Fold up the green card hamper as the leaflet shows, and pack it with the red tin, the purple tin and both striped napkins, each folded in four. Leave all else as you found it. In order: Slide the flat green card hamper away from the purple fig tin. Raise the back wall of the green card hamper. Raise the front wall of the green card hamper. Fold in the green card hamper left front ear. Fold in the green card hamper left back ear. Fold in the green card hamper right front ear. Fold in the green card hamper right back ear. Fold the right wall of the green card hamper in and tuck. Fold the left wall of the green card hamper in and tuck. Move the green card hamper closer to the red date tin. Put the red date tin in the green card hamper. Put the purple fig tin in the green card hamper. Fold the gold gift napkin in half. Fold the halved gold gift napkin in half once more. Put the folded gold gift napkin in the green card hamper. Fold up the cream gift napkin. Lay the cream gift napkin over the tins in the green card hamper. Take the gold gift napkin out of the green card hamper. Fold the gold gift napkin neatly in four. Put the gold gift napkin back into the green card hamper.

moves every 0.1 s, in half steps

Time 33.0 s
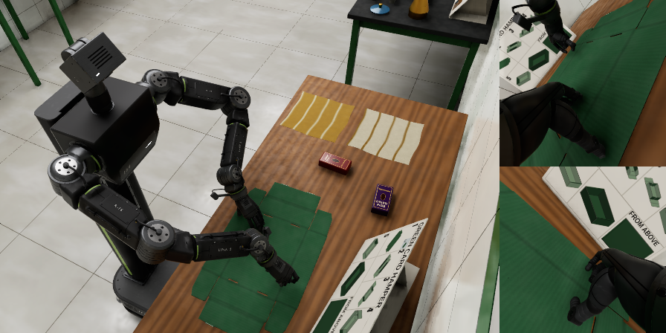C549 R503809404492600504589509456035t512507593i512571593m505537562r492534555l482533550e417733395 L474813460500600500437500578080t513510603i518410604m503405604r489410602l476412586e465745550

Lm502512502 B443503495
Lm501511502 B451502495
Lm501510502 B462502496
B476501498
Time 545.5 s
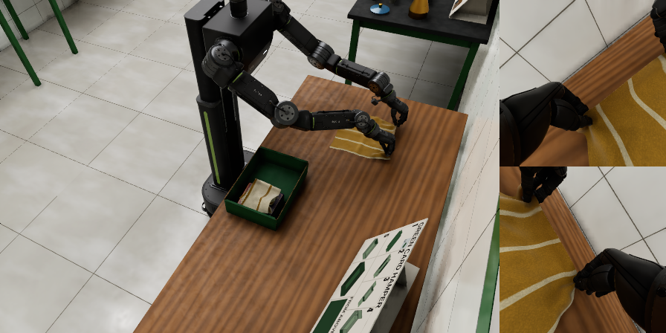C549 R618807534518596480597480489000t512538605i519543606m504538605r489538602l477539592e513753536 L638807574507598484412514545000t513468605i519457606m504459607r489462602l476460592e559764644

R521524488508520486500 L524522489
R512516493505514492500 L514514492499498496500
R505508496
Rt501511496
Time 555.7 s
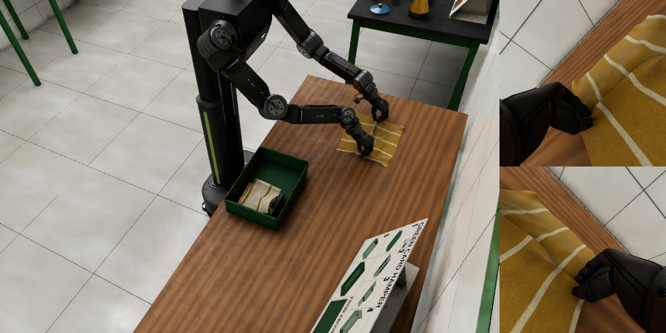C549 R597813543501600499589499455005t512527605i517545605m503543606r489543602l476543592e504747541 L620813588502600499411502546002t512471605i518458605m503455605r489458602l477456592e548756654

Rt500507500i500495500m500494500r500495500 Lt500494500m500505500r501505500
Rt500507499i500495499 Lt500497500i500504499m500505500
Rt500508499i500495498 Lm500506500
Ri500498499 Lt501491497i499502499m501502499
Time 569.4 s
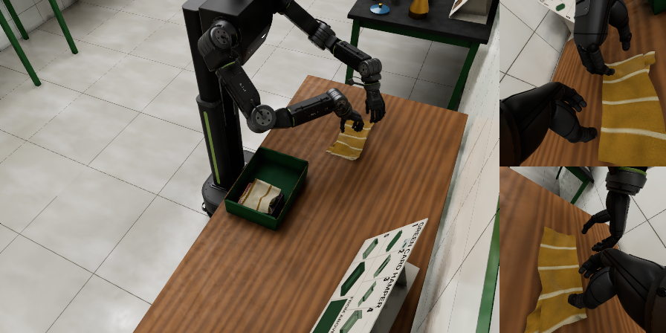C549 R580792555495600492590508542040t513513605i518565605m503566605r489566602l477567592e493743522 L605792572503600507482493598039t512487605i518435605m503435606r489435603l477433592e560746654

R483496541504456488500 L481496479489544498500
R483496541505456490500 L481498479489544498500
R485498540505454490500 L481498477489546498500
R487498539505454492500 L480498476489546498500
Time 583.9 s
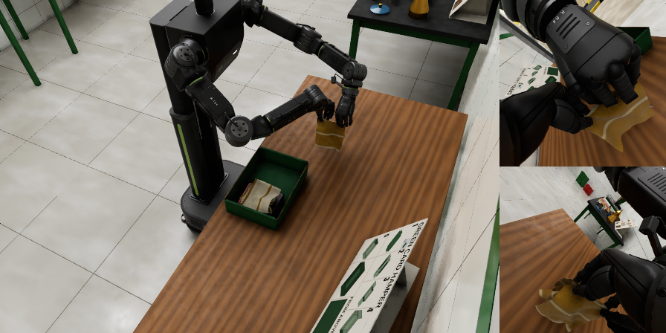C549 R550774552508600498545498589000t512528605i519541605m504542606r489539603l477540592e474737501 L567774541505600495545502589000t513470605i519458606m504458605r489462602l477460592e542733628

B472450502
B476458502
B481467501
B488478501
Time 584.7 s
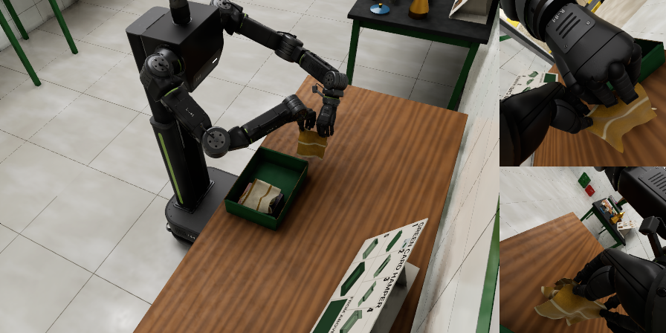C549 R534774541508600497545499590000t512528605i519541605m504542606r489539603l477540592e455737489 L551774531505600495544502590000t513470605i519458606m504458605r489462602l477460592e522733616

R493498498
hold
hold
hold
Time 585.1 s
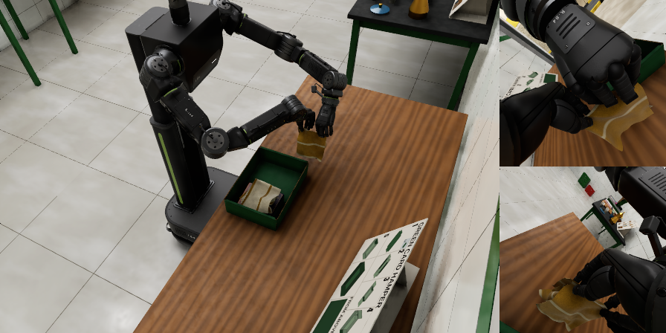C549 R533774541508600497545499590000t512528605i519541605m504542606r489539603l477540592e455737488 L550774531505600496544502590000t513470605i519458606m504458605r489462602l477460592e522733616

hold
hold
hold
hold
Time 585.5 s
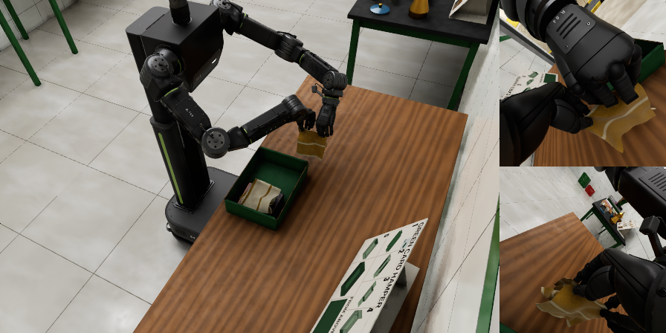C549 R533774541508600497545499590000t512528605i519541605m504542606r489539603l477540592e455737488 L550774531505600495544502590000t513470605i519458606m504458605r489462602l477460592e522733616

hold
hold
hold
hold
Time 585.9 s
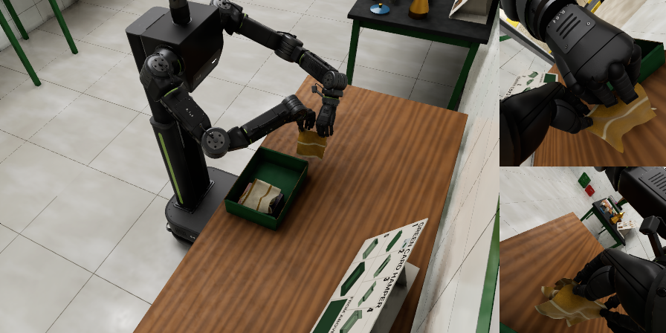C549 R533774541508600497545499590000t512528605i519541605m504542606r489539603l477540592e455737488 L550774531505600495544502590000t513470605i519458606m504458605r489462602l477460592e522733616

hold
hold
hold
hold
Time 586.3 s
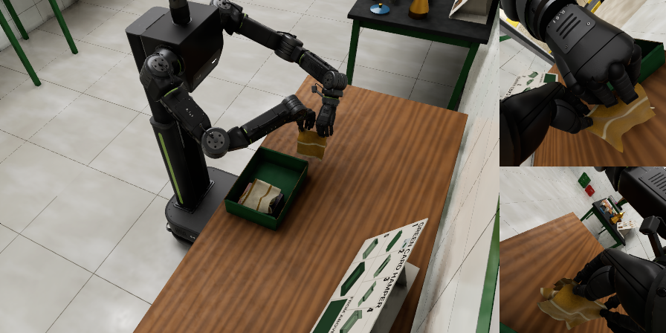C549 R533774541508600497545499590000t512528605i519541605m504542606r489539603l477540592e455737488 L550774531505600495544502590000t513470605i519458606m504458605r489462602l477460592e522733616

hold
hold
hold
hold
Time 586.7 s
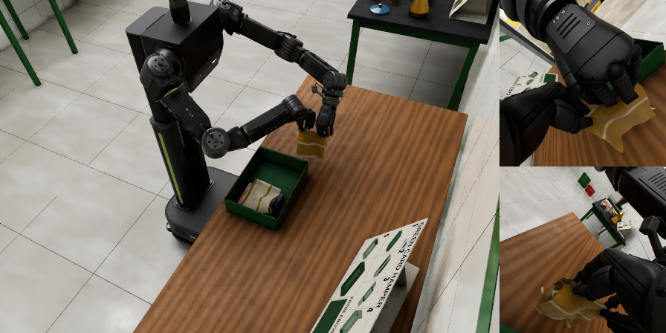C549 R533774541508600497545499590000t512528605i519541605m504542606r489539603l477540592e455737488 L550774531505600495544502590000t513470605i519458606m504458605r489462602l477460592e522733616

hold
hold
hold
hold
hold
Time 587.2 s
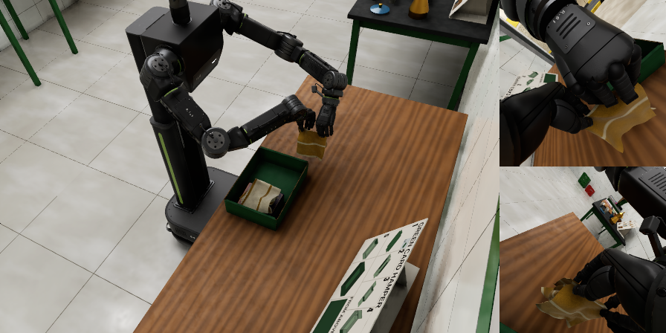C549 R533774541508600497545499590000t512528605i519541605m504542606r489539603l477540592e455737488 L550774531505600495544502590000t513470605i519458606m504458605r489462602l477460592e522733616

R487500505 L487500505
R476500509 L476500509
R463500514 L463502514500502500500
R453500518500502500500 L453500518
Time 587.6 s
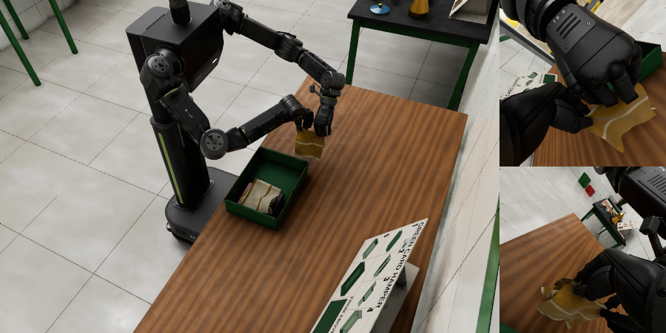C549 R530774542509600497545499590000t512528605i519541605m504542606r489539603l477540592e453738487 L547774532505600495544502590000t513470605i519458606m504458605r489462602l477460592e522735618

R447502518 L447502518
R444504517 L444502517500502500500
R440504512 L440504512
R441504508 L440504506
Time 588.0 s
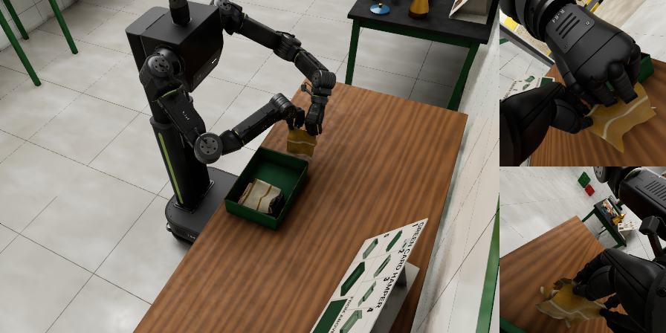C549 R522775545509600497545499589000t512528605i519541605m504542606r489539603l477540592e448740485 L539775534506600495545502589000t513470605i519458606m504458605r489462602l477460592e521738624

R440504500503500501500 L440504500
R441504491 L441504493
R443506481 L444506483
R449508473 L447506473
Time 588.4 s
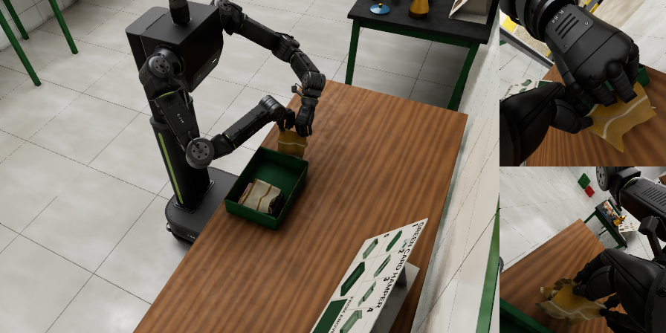C549 R513775544509600498545498589000t512528605i519541605m504542606r489539603l477540592e441742481 L530776534505600495546502589000t513470605i519458606m504458605r489462602l477460592e519740625

R456508463 L454508464
R462510457 L460508457
R467510453 L467510453
R469512452 L469512452
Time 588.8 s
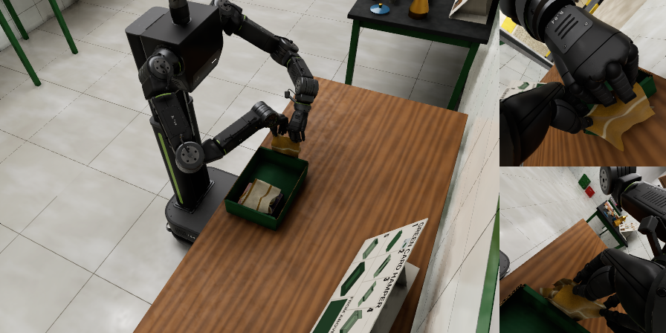C549 R507777537509600498545498589000t512528605i519541605m504542606r489539603l477540592e433741476 L524777527505600496546502589000t513470605i519458606m504458605r489462602l477460592e518742620

R471514453 L471514453
R473518452 L471518453
R474520454 L473520452
R473522452 L474522454
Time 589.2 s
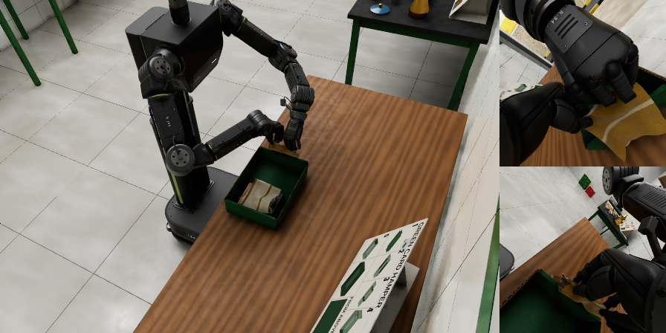C549 R503780530509600498545498589000t512528605i519541605m504542606r489539603l477540592e426740473 L519780519505600496546502589000t513470605i519458606m504458605r489462602l477460592e516743613

R474524454 L474522454
R474524454 L474522454
R476526455 L474524454
R476526454 L475526456
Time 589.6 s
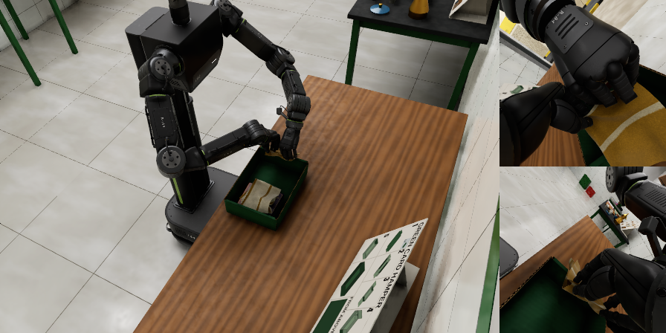C549 R499784522509600498545498589000t512528605i519541605m504542606r489539603l477540592e420739470 L515784512505600496546502589000t513470605i519458606m504458605r489462602l477460592e513744606

R475528456 L475528456
R475530458 L477528457
R476532460 L476530460
R478534459 L476530460
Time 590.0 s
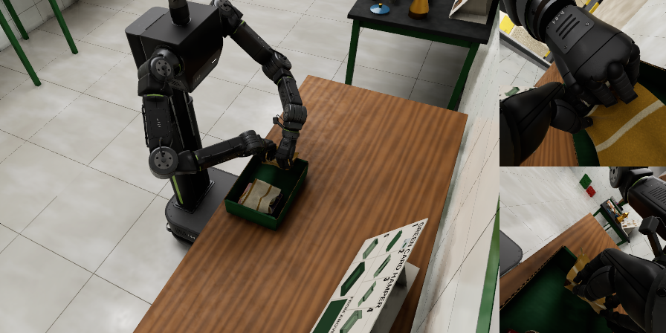C549 R495789515508600498545498589000t512528605i519541605m504542606r489539603l477540592e414738469 L512789504505600496546501589000t513470605i519458606m504458605r489462602l477460592e509744599

R479532461 L477532462
R479534461 L477534462e481490456
R480532465 L480534465e486482458
R481532469 L482530470e489478461
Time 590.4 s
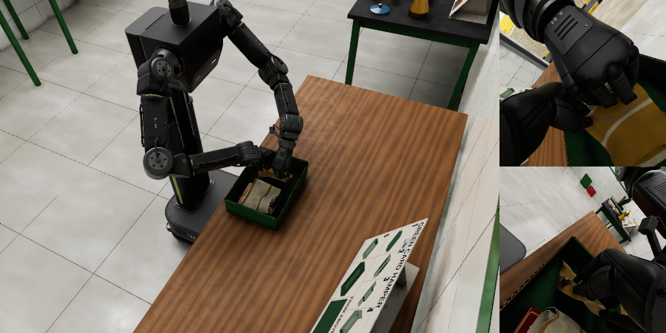C549 R492794508508600498545498589000t512528605i519541605m504542606r489539603l477540592e410737468 L508794498505600496546502589000t513470605i519458606m504458605r489462602l477460592e505743592

R484528474 L485526473e486482465
R488524479497500499500 L488522481e486486469
R491516487 L491514488e490492478
hold
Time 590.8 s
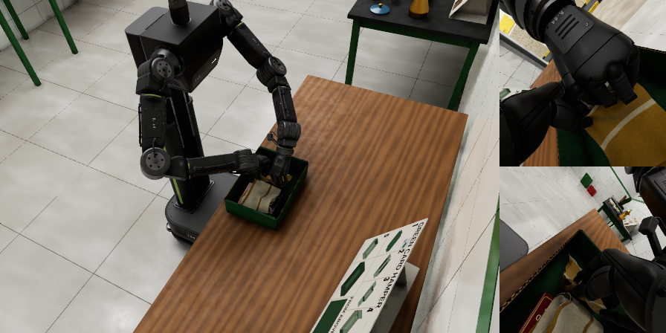C549 R490799504509600498545498589000t512528605i519541605m504542606r489539603l477540592e408737468 L506798494505600496546502589000t513470605i519458606m504458605r489462602l477460592e504741587

hold
hold
R499498503 L499498503
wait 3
R500498504
R501498504 L501498504
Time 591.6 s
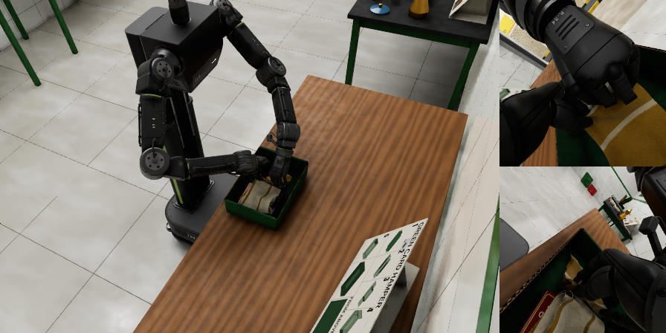C549 R489799504509600497545498589000t512528605i519541605m504542606r489539603l477540592e407737468 L506799493505600495546502589000t513470605i519458606m504458605r489462602l477460592e503741587

hold
hold
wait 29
R500506506 L500504506
R502512512 L502510510e503498503
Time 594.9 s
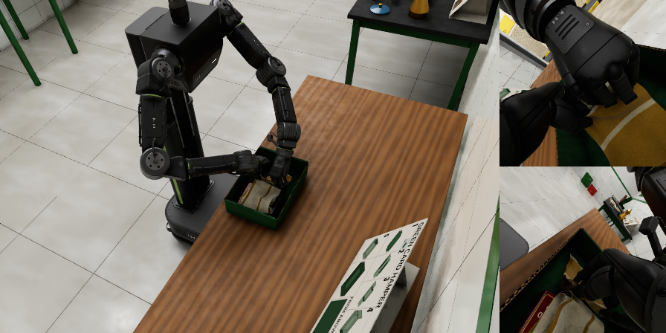C549 R490799504509600497545498589000t512528605i519541605m504542606r489539603l477540592e408737468 L506799493505600495546502589000t513470605i519458606m504458605r489462602l477460592e503741587

R503516514 L503514514e506498504
R506516515 L506516515e508496505
R506516515 L506516515e506496504
R506516515 L505516513e505496502
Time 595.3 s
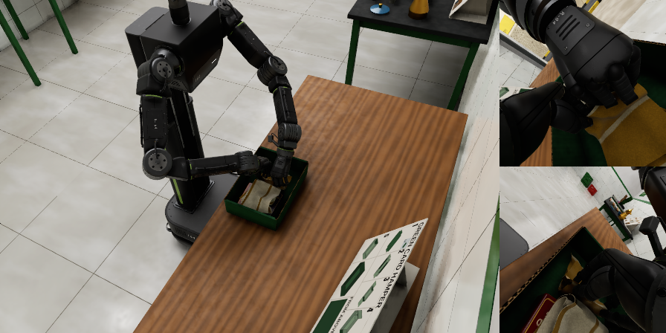C549 R490802506509600498545498589000t512528605i519541605m504542606r489539603l477540592e409739469 L507802495505600495546502589000t513470605i519458606m504458605r489462602l477460592e505741588

R505516513 L503516514e503498503
R504516511 L503516514e503498501
R502512510
L503506507
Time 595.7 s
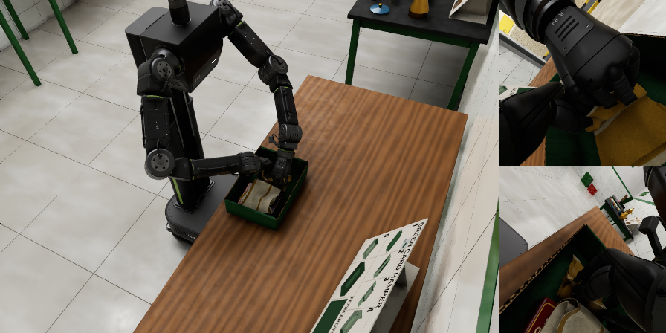C549 R491805507509600498545498589000t512528605i519541605m504542606r489539603l477540592e410741471 L508804497505600495546502589000t513470605i519458606m504458605r489462602l477460592e506740589

hold
hold
R499498503
hold
R499496503 L499496503
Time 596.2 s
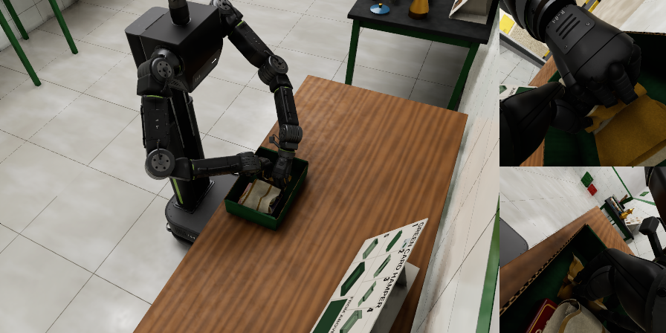C549 R491805508509600498545498589000t512528605i519541605m504542606r489539603l477540592e410741471 L508805497505600495546502589000t513470605i519458606m504458605r489462602l477460592e505740589

R499486503 L499484503
R499472503 L500470504e517484506
R500454506 L501454508e528476513
R504440509 L502440510
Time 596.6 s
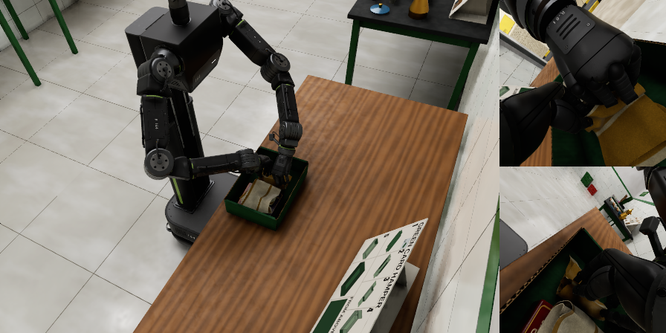C549 R491801508509600497545498589000t512528605i519541605m504542606r489539603l477540592e410740470 L508800497505600495546502589000t513470605i519458606m504458605r489462602l477460592e508738590

R506430515 L504430516
R508426521e511474485 L506424521
R509424524 L510424526
R511424528 L513424529
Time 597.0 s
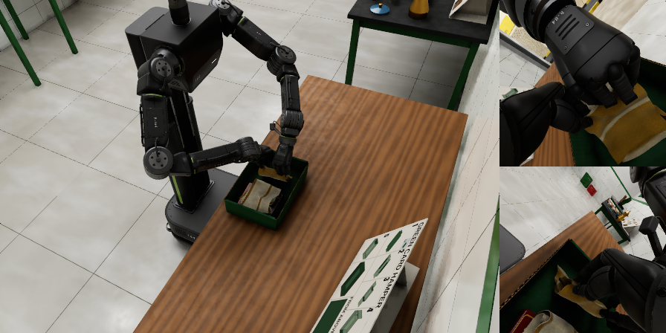C549 R493789511509600497545498589000t512528605i519541605m504542606r489539603l477540592e411736468 L509789500505600495545502589000t513470605i519458606m504458605r489462602l477460592e514734594

R514426531 L515424533
R516426535 L516426535
R518430540 L518430540
R519432544 L519432544
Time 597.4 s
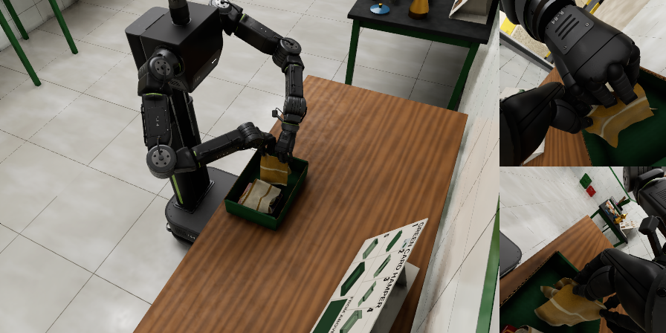C549 R496778516509600497545498589000t512528605i519541605m504542606r489539603l477540592e415734467 L512778505506600495545502589000t513470605i519458606m504458605r489462602l477460592e519729600

R521436548 L522436547
R524438551 L524438551e528468545
R525446555 L525444555
R527452560 L527450560
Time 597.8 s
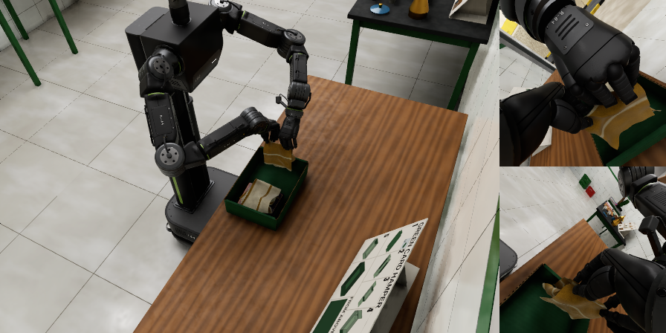C549 R500768523509600497545498589000t512528605i519541605m504542606r489539603l477540592e422733468 L516768513506600495545502589000t513470605i519458606m504458605r489462602l477460592e524724608

R530462566 L530462566
R531470570 L533470569
R534478571 L534480573
R534488573 L535488574
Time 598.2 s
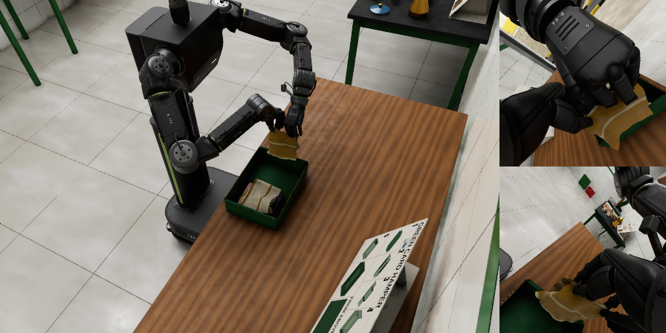C549 R505764534509600497545498589000t512528605i519541605m504542606r489539603l477540592e432734471 L521764523505600495545502589000t513470605i519458606m504458605r489462602l477460592e527722618

R534498573502500499500 L534500573
R532512571 L534512571
R527528558 L527530560
R519544544 L522544545e497512536
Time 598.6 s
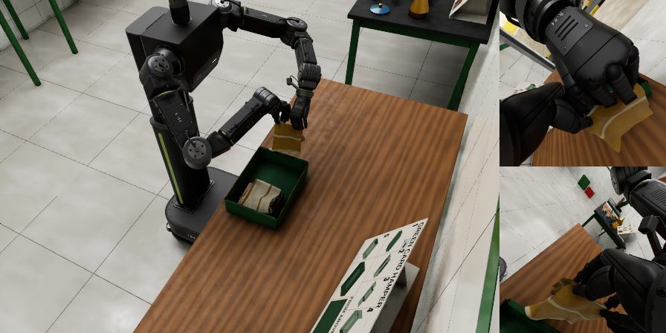C549 R510766544508600498545498589000t512528605i519541605m504542606r489539603l477540592e441737477 L527766534505600495545502589000t513470605i519458606m504458605r489462602l477460592e528723628

R510552526 L512552525
R502550512 L504550511
R499536503 L499536503
hold
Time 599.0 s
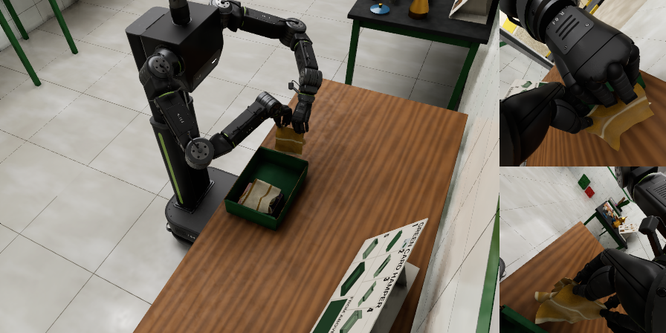C549 R511774547508600498545498589000t512528605i519541605m504542606r489539603l477540592e442741480 L528773536505600495546502589000t513470605i519458606m504458605r489462602l477460592e527726631

hold
hold
hold
hold
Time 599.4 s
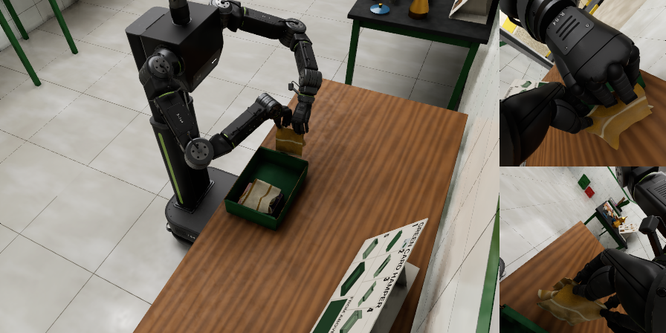C549 R511774546509600498545498589000t512528605i519541605m504542606r489539603l477540592e441741480 L528774536505600495546502589000t513470605i519458606m504458605r489462602l477460592e527726630

hold
hold
R496498500 L496500500
hold
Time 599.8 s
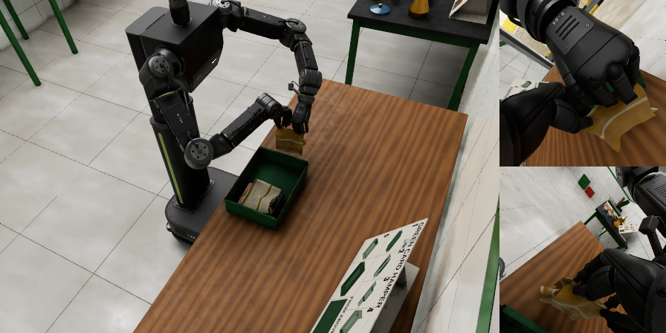C549 R511774546509600498545498589000t512528605i519541605m504542606r489539603l477540592e441741480 L528774536505600495546502589000t513470605i519458606m504458605r489462602l477460592e527726630

hold
L498498501
hold
hold
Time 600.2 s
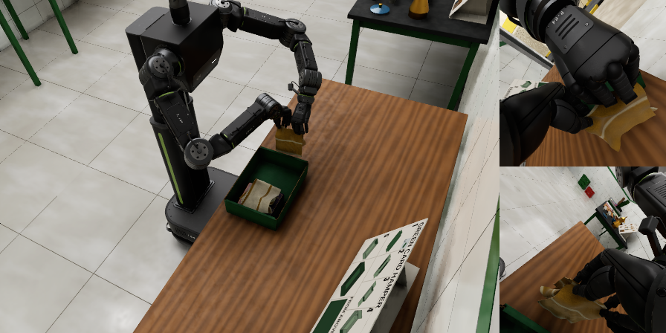C549 R511774546509600498545498589000t512528605i519541605m504542606r489539603l477540592e441741480 L528774536505600495546502589000t513470605i519458606m504458605r489462602l477460592e527726630

R495504491 L495504491
R489510483 L489510483
R483516472 L483514472
R480518465 L478516466
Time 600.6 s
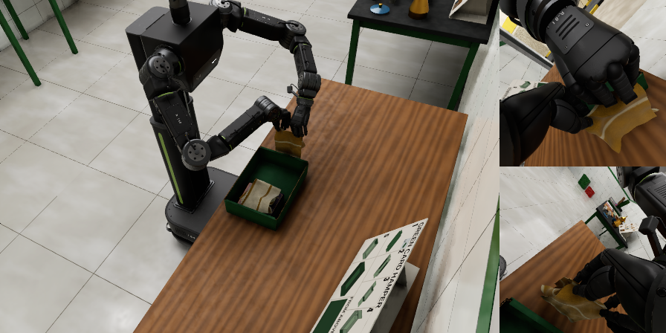C549 R510776543509600498545498589000t512528605i519541605m504542606r489539603l477540592e439741479 L526776533505600495546502589000t513470605i519458606m504458605r489462602l477460592e526727628

R476518460 L476516460
R475516458 L475516456499500498500
R475514456 L475514456
R475514456 L475514456
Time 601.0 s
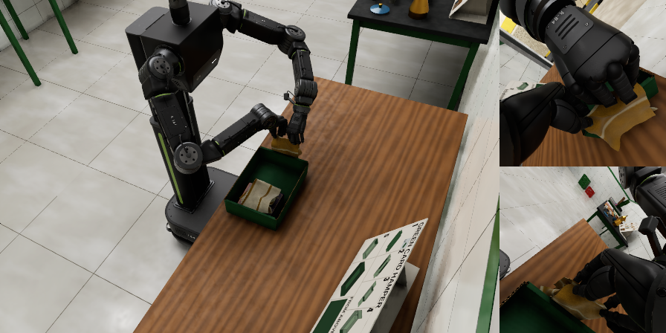C549 R506779537509600498545498589000t512528605i519541605m504542606r489539603l477540592e433741476 L523778526505600495546502589000t513470605i519458606m504458605r489462602l477460592e525729622

R475518458 L475516458
R477520457498500501500 L478520459
R478524459 L479524461
R479528461 L479526461
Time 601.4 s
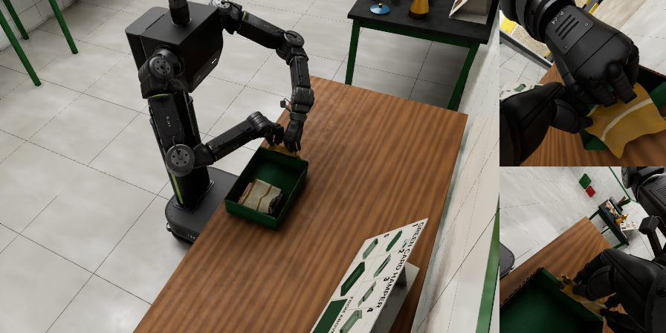C549 R503782530509600498545498589000t512528605i519541605m504542606r489539603l477540592e427740473 L519782519505600496546501589000t513470605i519458606m504458605r489462602l477460592e523731615

R479530463 L477530464
R479530463 L477530464
R480530465 L478530466
R480532465 L480530465
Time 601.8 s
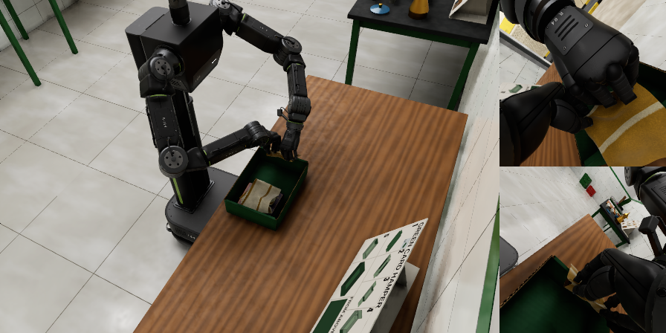C549 R500787524509600498545498589000t512528605i519541605m504542606r489539603l477540592e421740471 L516787513505600496546501589000t513470605i519458606m504458605r489462602l477460592e520733609

R481534467 L481532467
R481536467 L481536467
R481536469 L481536469
R481538469 L482538470e476510460
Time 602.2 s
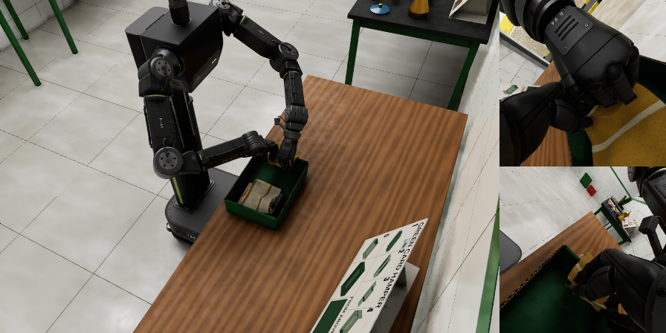C549 R497793518508600498545498589000t512528605i519541605m504542606r489539603l477540592e417740470 L513793507505600496546501589000t513470605i519458606m504458605r489462602l477460592e517736602

R482538470 L482536470
R483538472 L483538472
R483536472 L483536472
R483534472 L483534472
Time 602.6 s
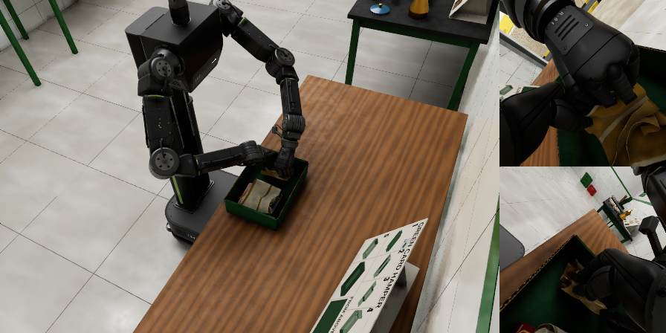C549 R494799513508600498545498589000t512528605i519541605m504542606r489539603l477540592e414740470 L511799503505600496546502589000t513470605i519458606m504458605r489462602l477460592e513737596

R483530472 L483530472
R484528474 L484526474
R487522477 L485520478
R488516481 L488514481
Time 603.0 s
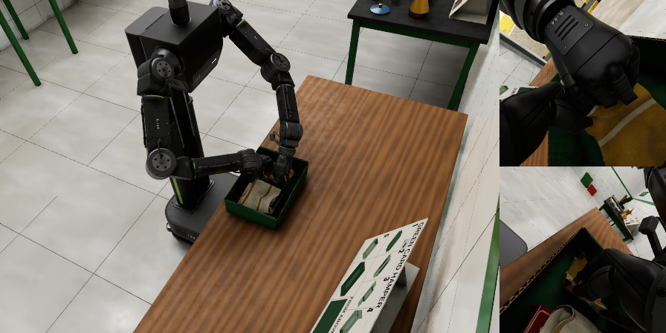C549 R492804509509600498545498589000t512528605i519541605m504542606r489539603l477540592e411740470 L508803498505600495546502589000t513470605i519458606m504458605r489462602l477460592e508739591

R491510487 L491508488
hold
hold
hold
hold
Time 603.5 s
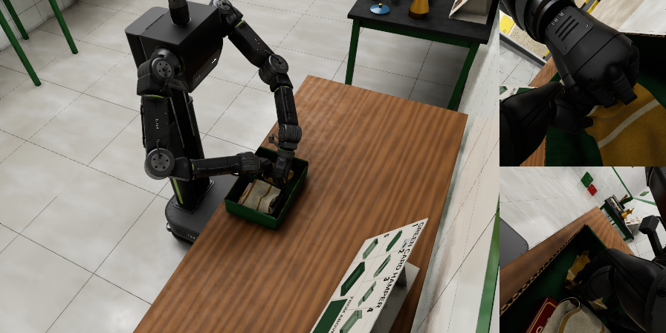C549 R491805507508600498545498589000t512528605i519541605m504542606r489539603l477540592e410740470 L508804497506600495546502589000t513470605i519458606m504458605r489462602l477460592e506739588

hold
hold
R500498504 L500498504
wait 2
R501498504
Re506496498
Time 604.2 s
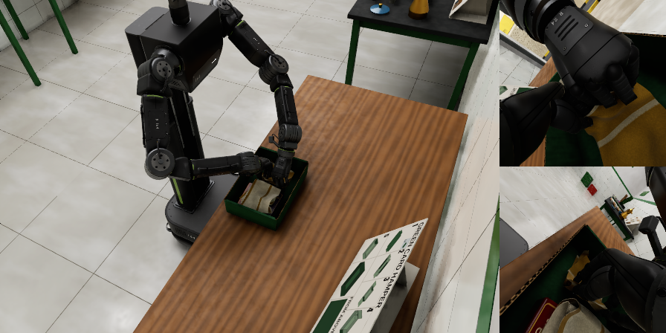C549 R491805507508600498545498589000t512528605i519541605m504542606r489539603l477540592e410740470 L508804497506600495546502589000t513470605i519458606m504458605r489462602l477460592e506740589

hold
hold
hold
R499498503
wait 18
R498496501i498494498m500496498 L498494501t500489496i498507497
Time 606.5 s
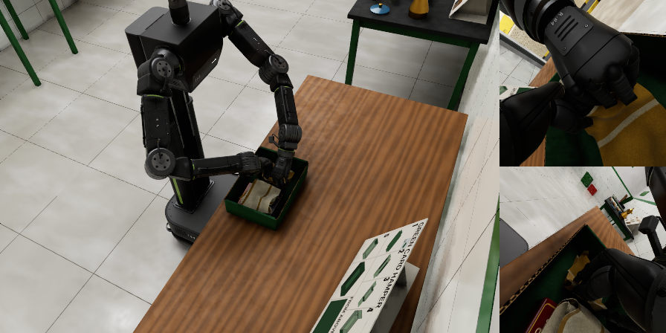C549 R491805507508600498545498589000t512528605i519541605m504542606r489539603l477540592e411739470 L508804497506600495546502589000t513470605i519458606m504458605r489462602l477460592e506740589

R497492499t501509497i499499499m500501499r500504500l499504500 L497492499t500493497i499502499m500499499r500495501l499496501
R497488497t501500499i499508501m500508500r500509500l497514501 L497488497t500501499i500493500m500492500r499487501l499488501
R497484497t501495499i500515501m500513500r500515500l499518501 L497484497t500506500i500486501m500487500r499486501l499483501
R497480497t501493500i499514500m500512500r500510500l500512500 L497480499t499508500i500488499m500488500r501491500l501488500
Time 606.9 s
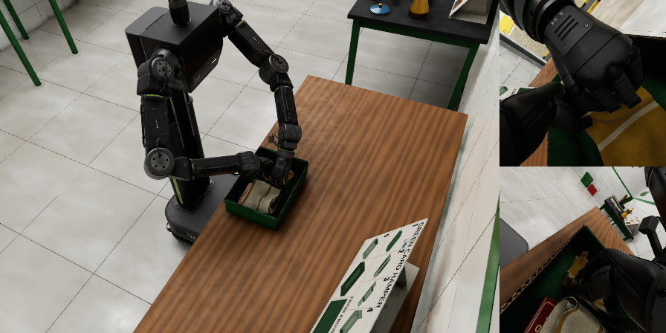C549 R491803507509600498545498589007t513529604i518548606m504549606r489547603l475552593e410739469 L508803496506600495546502589007t513471604i518451606m503451605r489451603l475449593e506739588

R497476499i499508499m500507499r500508499 L498476501i500493499m500494500r501493499l501494499
R498472501t500498500i500502499l501501499 L499470503t500503500l501498499
R500464504 L500464504
R498454507 L498452507
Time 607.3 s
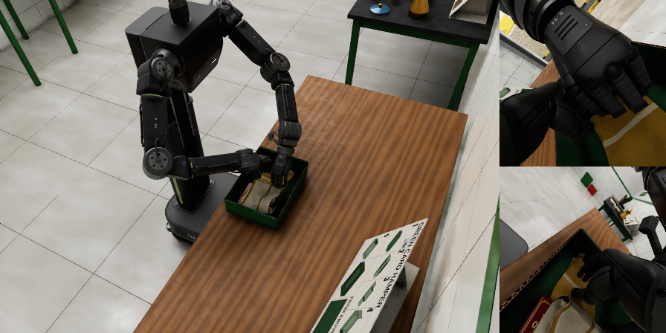C549 R491799506509600498545498589020t513524604i518556605m504556605r489555602l477557592e410737468 L507799496506600495546502589020t513477604i518445605m503445605r490445602l477443592e508737589

R501444508 L501442508
R502434510 L502434510
R504428511 L502428512e531466514
R504428511 L503428514
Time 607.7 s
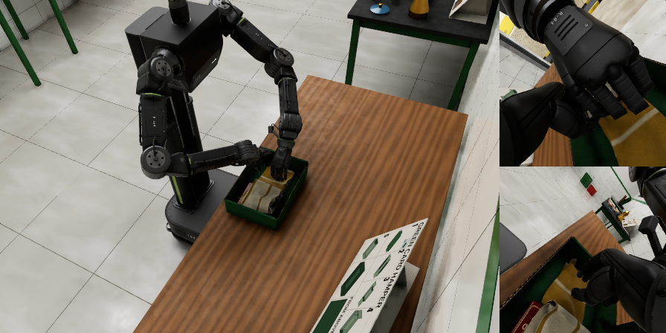C549 R491790507509600497546498589020t513524604i518556605m504556605r489555602l477557592e409734466 L508789497506600495546502589020t513477604i518444605m503445605r490444602l477443592e512734592

R502430512 L502430512
R502436512 L504436511
R502444510 L502442510
R501462508 L501460508
